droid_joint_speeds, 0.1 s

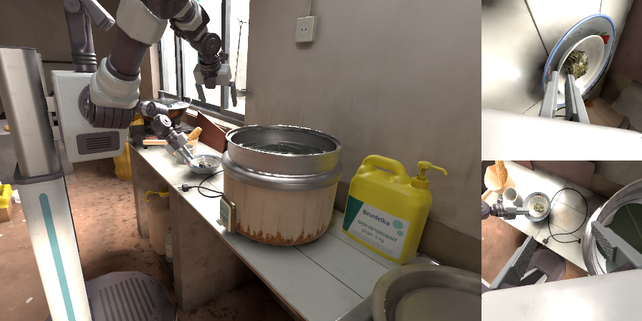R joints -9 135 39 133 -35 22 -40, 434 -158 393, 45 40 -80, 67 -74 0, 104. L joints 63 59 -78 131 -51 -37 18, 475 172 58, 51 -34 -79, 66 -43 62, 13. Torso joints 614. Camera -51 -979 516, 55 76 -34, 82 -57 4

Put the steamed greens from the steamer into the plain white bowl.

[0.00, 0.00, 0.00, -0.01, 0.00, 0.01, 0.00, 0.00, 0.84, 0.05, -0.11, 0.41, -0.65, 0.39, 0.91, 0.62, -0.003]
